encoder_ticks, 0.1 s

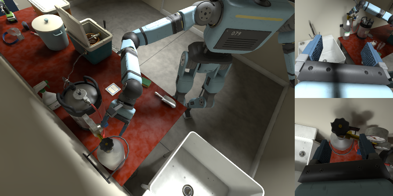R joints 29 67 -14 88 38 -66 -151, 645 -741 504, 63 -43 -64, -44 -88 16, 69. L joints 43 30 -26 125 -99 53 -16, 511 88 673, 30 -95 -7, -95 -29 -12, 94. Torso joints 497. Camera 838 -682 1075, -50 13 -86, 6 99 12
2380,2813,1888,3045,2478,1302,326,69,2536,2387,1756,3475,920,2645,1867,94,497

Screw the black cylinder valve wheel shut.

2430,2751,1888,2950,2497,1336,296,69,2535,2387,1756,3474,921,2645,1866,94,497
